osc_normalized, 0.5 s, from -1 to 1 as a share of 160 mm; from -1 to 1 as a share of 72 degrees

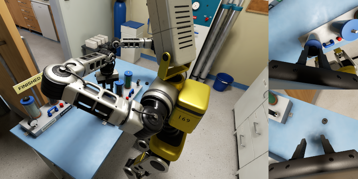R 573 -216 138, 34 24 -91, 58 -82 0, 44. L 353 33 189, 0 0 -100, -63 -77 0, 28. Base. Camera -17 498 717, 31 -69 -66, -88 -47 8

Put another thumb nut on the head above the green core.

[0.537, -0.052, -0.431, -0.013, 0.028, -0.151, 0.19, 0.000, 0.000, 0.000, 0.000, 0.000, 0.000, 1.00, 0.000, 0.000, 0.000]
